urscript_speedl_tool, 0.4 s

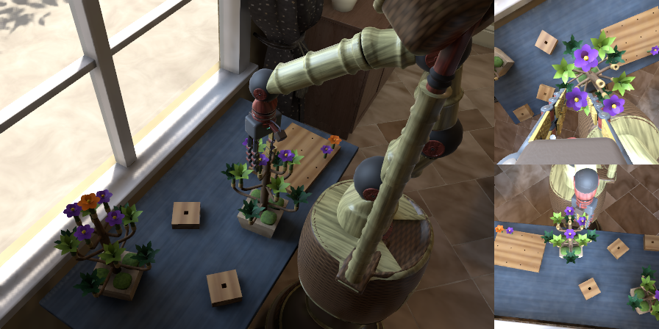R 67 975 882, 1 100 0, 81 -1 58, 42. Base. Camera 1390, 2 75 66, 100 -3 0

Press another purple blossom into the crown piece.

speedl(in_tool([-0.001, 0.001, 0.012, 0.00, 0.00, 0.00]), a=5)
rq_move(198)
set_base([0.000, 0.000, 0.000])
